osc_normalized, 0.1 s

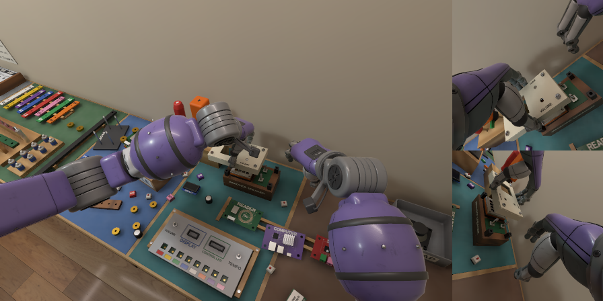R 604 -155 116, 35 1 -94, 58 79 22, 68, tips 15 5 124, 24 88 126, 6 88 126, -10 40 66. L 595 15 115, 2 14 -99, -100 1 -2, 75, tips 14 -3 125, 21 -93 126, 3 -92 125, -13 -91 121. Base. Camera 182 -198 630, 58 36 -74, 45 -89 -7

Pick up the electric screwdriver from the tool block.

[0.000, 0.000, 0.000, 0.000, 0.000, 0.000, -0.43, 0.000, 0.000, 0.000, 0.000, 0.000, 0.000, 0.000, 0.000, 0.000, 0.000, 0.000, 0.000, -0.010, -0.057, -0.009, 0.000, 0.000, 0.000, -0.25, 0.000, 0.000, 0.000, 0.000, 0.000, 0.000, 0.000, 0.000, 0.000, 0.000, 0.000, 0.000, 0.000, 0.000, 0.000]
